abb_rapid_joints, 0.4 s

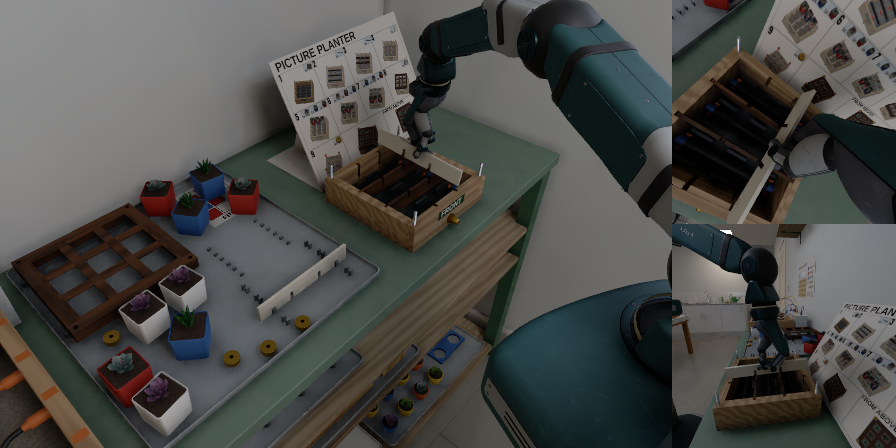R joints 5 69 48 58 -22, 704 -56 108, -51 -18 -84, 81 22 -54, 0, tips 40 60 110, 20 43 118, 5 34 78. Torso joints 701. Base. Camera -133 456 730, 72 -26 -65, -34 -94 -1
MoveAbsJ [5.1,68.9,48.1,58.1,-21.6], vmax, fine, tool0;
g_MoveTo 0.0;
Set_thumb [40.2,59.9,109.6];
Set_index [20.0,43.2,117.9];
Set_middle [5.3,34.1,77.6];
Set_torso [701.3];
Set_base [0.0,0.0,0.0];

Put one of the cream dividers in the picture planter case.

MoveAbsJ [4.9,69.3,49.2,55.7,-21.4], vmax, fine, tool0;
Set_thumb [33.6,58.1,112.0];
Set_index [20.1,43.6,117.1];
Set_middle [5.3,34.1,77.7];
